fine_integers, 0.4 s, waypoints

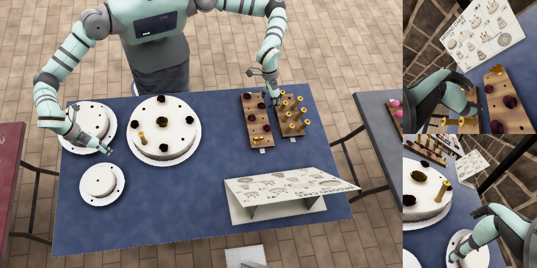R 550 -363 195, -7 11 -99, 81 59 1, 81, tips 13 -10 103, 18 89 104, 3 90 105. L 589 340 184, 0 -2 -100, -98 -20 0, 40, tips 13 -13 105, 18 -65 105, 4 -66 105. Base. Camera 991 -172 1117, -35 19 -92, 37 93 5
54988,-36260,19456,-13675,-27025,-961,8060,1274,-1040,10329,1782,8902,10427,341,8965,10527,58938,34017,18398,24247,-19770,140,3982,1262,-1309,10457,1803,-6511,10534,374,-6590,10528,0,0,0

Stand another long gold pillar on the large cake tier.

54998,-36263,19449,-13679,-27025,-946,8060,1258,-1031,10331,1785,8896,10429,337,8961,10529,59964,48505,17100,26684,-16599,-25,4006,1272,-1296,10458,1797,-6498,10530,377,-6595,10524,-12,-1,3
